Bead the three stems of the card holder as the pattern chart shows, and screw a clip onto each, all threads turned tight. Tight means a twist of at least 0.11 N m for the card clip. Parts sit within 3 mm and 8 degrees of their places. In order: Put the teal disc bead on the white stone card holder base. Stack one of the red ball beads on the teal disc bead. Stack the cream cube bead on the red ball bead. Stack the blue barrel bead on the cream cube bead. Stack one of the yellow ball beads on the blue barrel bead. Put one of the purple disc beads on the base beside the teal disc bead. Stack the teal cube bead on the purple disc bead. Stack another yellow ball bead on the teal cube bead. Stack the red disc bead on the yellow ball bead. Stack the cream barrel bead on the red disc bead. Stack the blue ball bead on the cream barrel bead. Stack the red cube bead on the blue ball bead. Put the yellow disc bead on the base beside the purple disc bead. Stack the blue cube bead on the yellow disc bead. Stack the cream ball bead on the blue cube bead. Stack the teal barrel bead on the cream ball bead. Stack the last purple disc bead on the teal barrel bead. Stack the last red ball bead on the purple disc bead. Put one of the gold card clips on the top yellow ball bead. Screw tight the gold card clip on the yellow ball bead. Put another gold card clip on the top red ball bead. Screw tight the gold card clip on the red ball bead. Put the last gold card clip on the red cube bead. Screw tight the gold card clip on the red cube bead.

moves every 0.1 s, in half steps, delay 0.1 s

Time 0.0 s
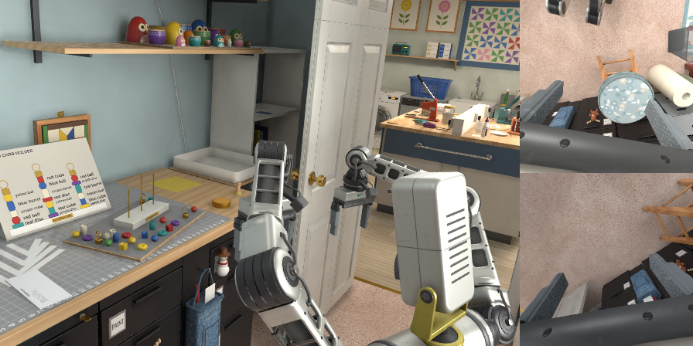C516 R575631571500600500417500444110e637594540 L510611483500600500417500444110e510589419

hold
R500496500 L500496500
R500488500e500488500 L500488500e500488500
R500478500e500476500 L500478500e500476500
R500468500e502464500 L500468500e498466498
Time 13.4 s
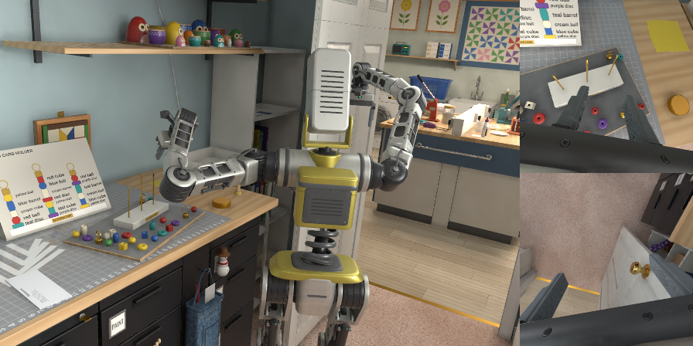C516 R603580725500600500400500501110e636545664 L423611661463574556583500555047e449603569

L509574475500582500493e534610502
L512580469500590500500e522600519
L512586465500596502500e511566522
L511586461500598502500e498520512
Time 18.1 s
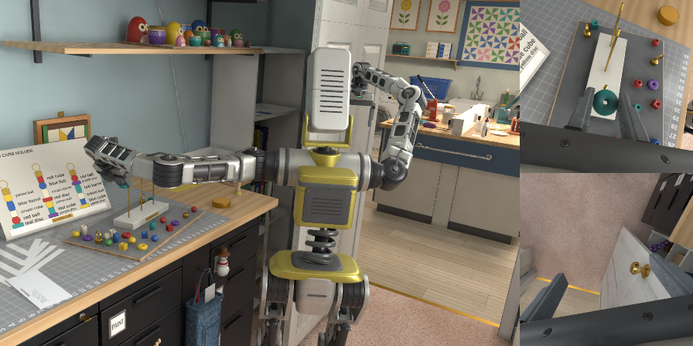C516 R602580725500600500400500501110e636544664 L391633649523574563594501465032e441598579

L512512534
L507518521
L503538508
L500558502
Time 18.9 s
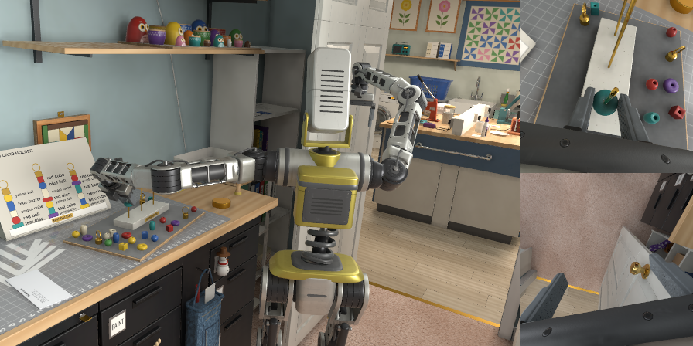C516 R602581725500600500400500501110e637544664 L393656656523574563594500465032e440603581

L500546500
L500516500
L500502498
hold
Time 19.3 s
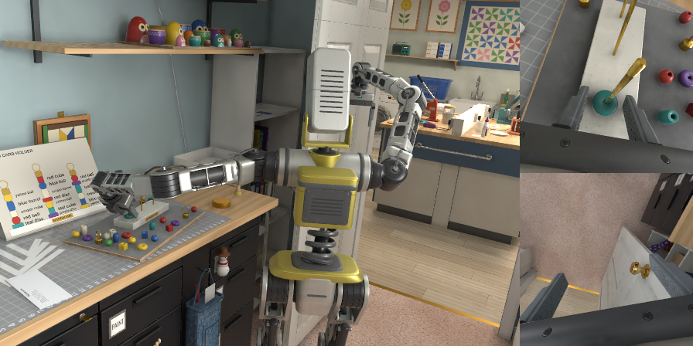C516 R602581725500600500400500501110e636545664 L393664656523574563594500465047e439608583

hold
hold
L495490475500502500500
L496480453500504500500
L529474443500510500500
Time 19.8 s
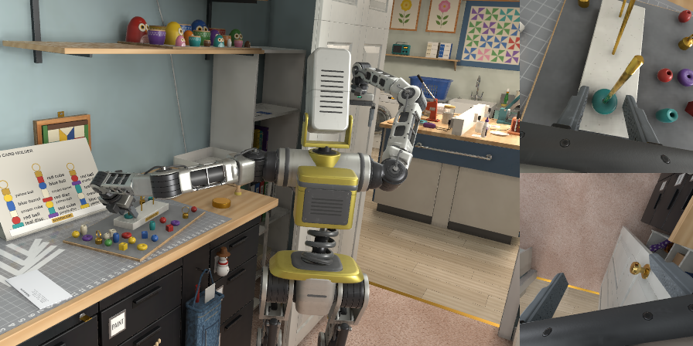C516 R602581725500600500400500501110e636545664 L393664654524574563593500464047e440608582

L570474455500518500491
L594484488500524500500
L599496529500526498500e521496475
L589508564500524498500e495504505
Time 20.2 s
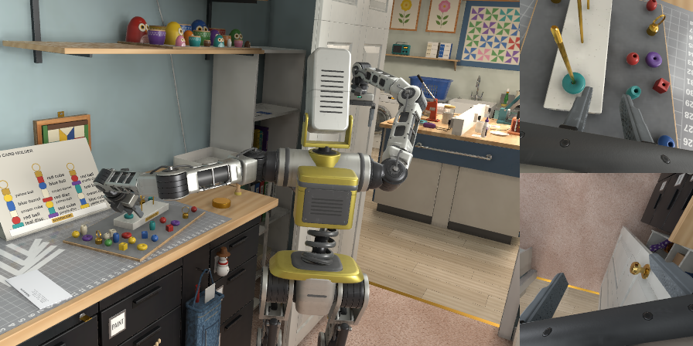C516 R603580725500600500400500501110e636545664 L405659645530575559589501454038e446605572

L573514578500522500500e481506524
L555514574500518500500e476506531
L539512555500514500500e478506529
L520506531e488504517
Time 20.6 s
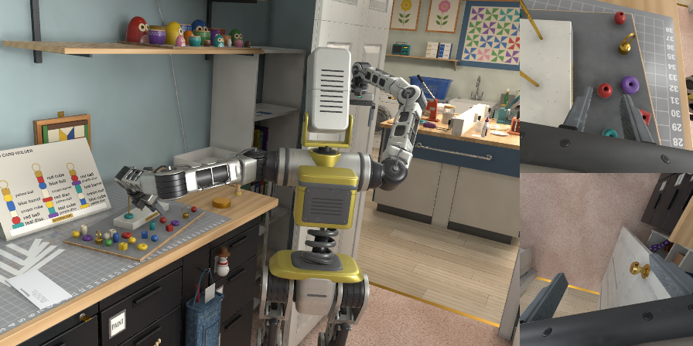C516 R602580725500600500400500501110e637544664 L421661660539575554580500441038e444605575

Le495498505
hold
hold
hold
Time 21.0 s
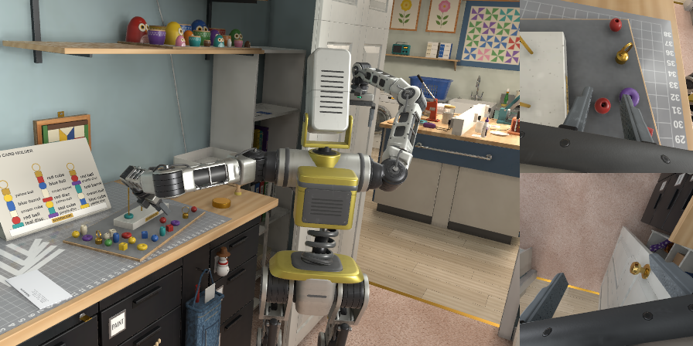C516 R603581725500600500400500501110e636545664 L423662663541575552579500438038e442605578

L500520500
L500540500
L500542500
L500534500
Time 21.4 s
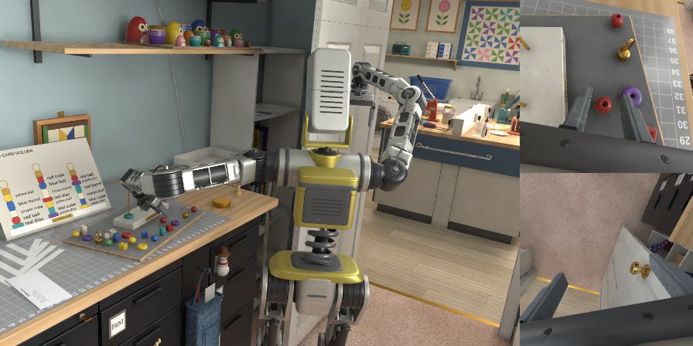C516 R602581725500600500400500501110e636545664 L423666663541574553579500438038e442606578

L500520500
hold
hold
L500500500500500500462
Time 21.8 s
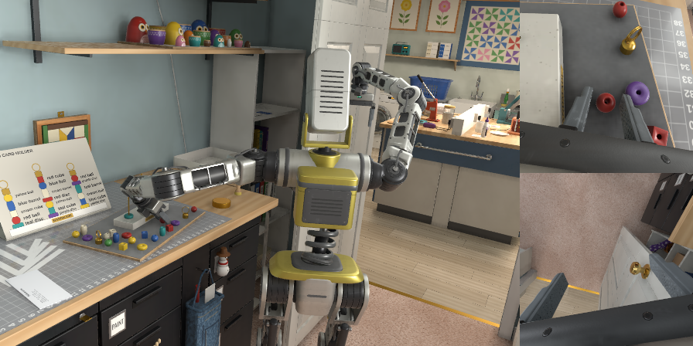C516 R602581725500600500400500501110e636545664 L423671664541574553579500438038e441608579

hold
hold
hold
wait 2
L497468496500498500500
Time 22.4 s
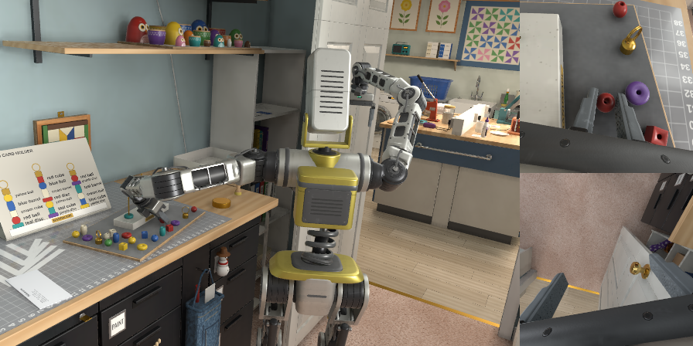C516 R602581725500600500400500501110e636545664 L423671664541574553579500438024e441608579

L489436489500496500500
L477412473500488500500e517480474
L463400461500482498500e524478467
L447400457500478498500e519476474
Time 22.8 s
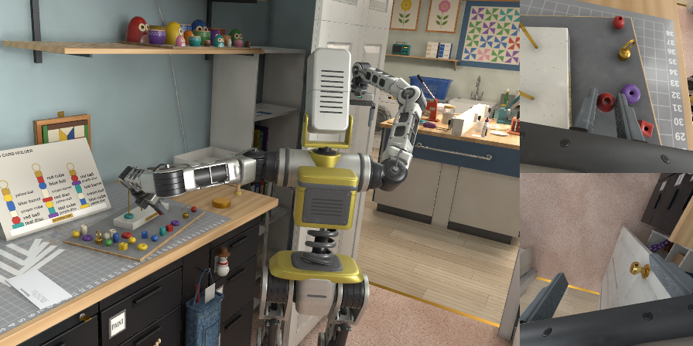C516 R602581725500600500400500501110e636544664 L422662662540575554580501440024e444604576

L435406459500478500500
L414420467500478500500
L400436475500478500500
L407458486500482500500
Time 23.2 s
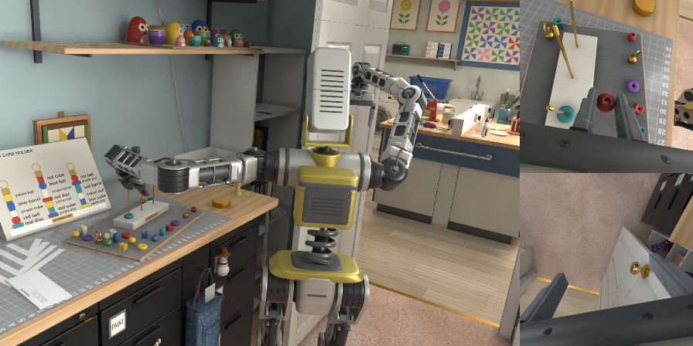C516 R603581725500600500400500501110e637544664 L409641653531574559589500454024e446599573

L426476493500486500500
L458490497500492500500
hold
L498500500
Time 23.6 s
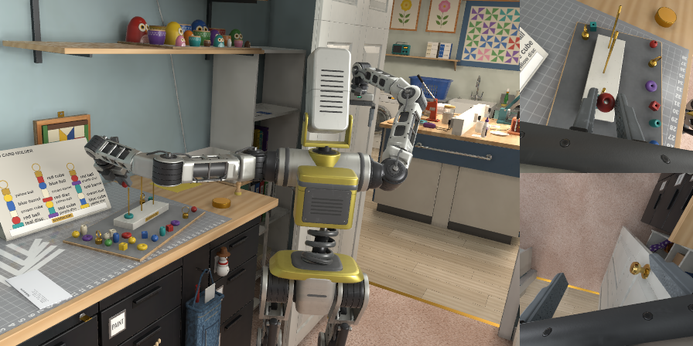C516 R602581725500600500400500501110e637544664 L391633650524574563594500465024e441596579

hold
L499500504
L506502519
L512504534
L512512530
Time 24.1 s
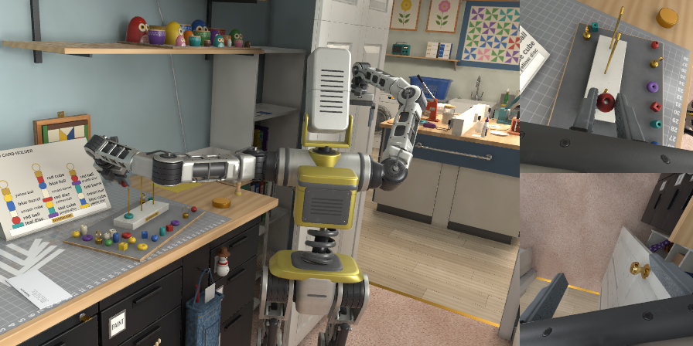C516 R602580725500600500400500501110e637544664 L392633651523574563594500465024e440596580

L506520517
L501534506
L500550502
Re498500500 L500578500e500532498
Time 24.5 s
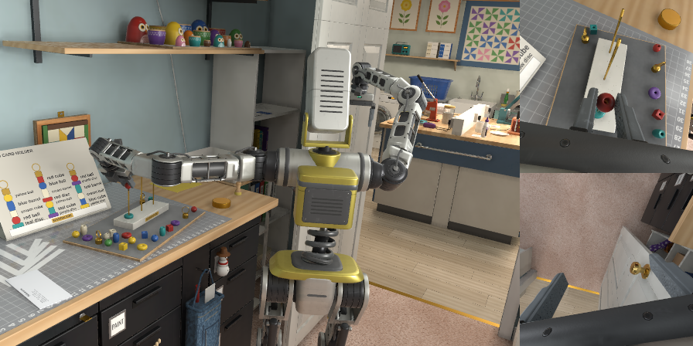C516 R602581725500600500400500501110e637544664 L393637656524574563594500465024e440597581

L500598500
L500594500
L500574500500500502514
L500542498
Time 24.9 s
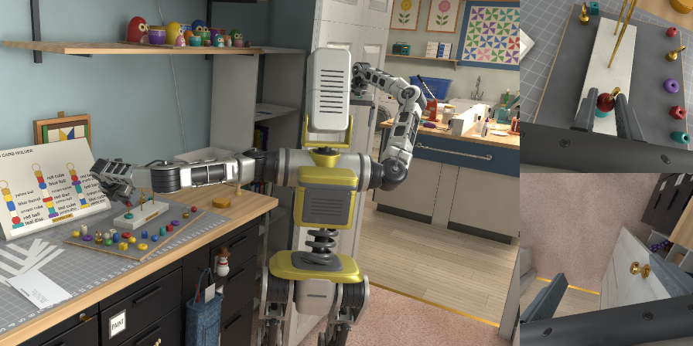C516 R602581725500600500400500501110e636544664 L393656656524574563594500465024e439604582

hold
hold
hold
hold
L493494479498506500500
